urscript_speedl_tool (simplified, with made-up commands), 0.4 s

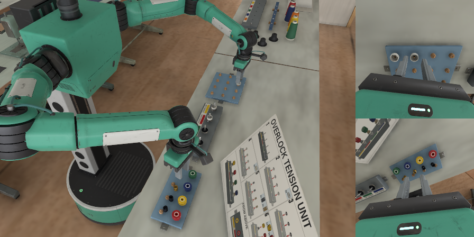R 0 687 467, 0 100 -1, -58 -1 -81, 27. L 298 793 1089, -1 100 -1, -51 -1 -86, 34. Base. Camera 848, -1 70 71, 100 2 0

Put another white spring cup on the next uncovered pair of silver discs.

right: speedl(in_tool([0.000, 0.000, 0.000, 0.00, 0.00, 0.00]), a=5)
right: rq_move(193)
left: speedl(in_tool([-0.002, -0.001, 0.045, 0.00, 0.00, 0.00]), a=5)
left: rq_move(176)
set_base([0.000, 0.000, 0.000])
